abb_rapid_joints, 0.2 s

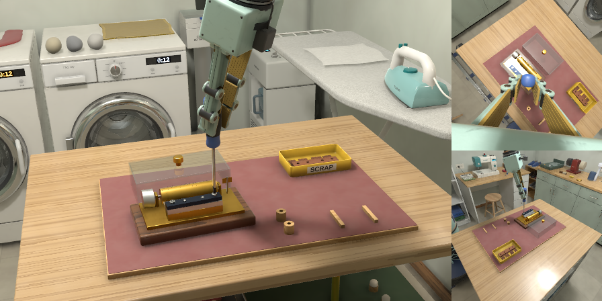R joints 39 22 120 -11 20 16, 574 -467 240, 21 -25 -95, -72 -70 3, 30. Torso joints 145. Camera 755 580 652, -17 -90 -41, -98 20 -3
MoveAbsJ [38.9,21.7,119.9,-10.9,20.2,16.3], vmax, fine, tool0;
g_MoveTo 30.4;
Set_torso [145.3];

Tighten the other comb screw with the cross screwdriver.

MoveAbsJ [37.2,22.3,119.0,-18.3,22.6,34.1], vmax, fine, tool0;
g_MoveTo 0.0;
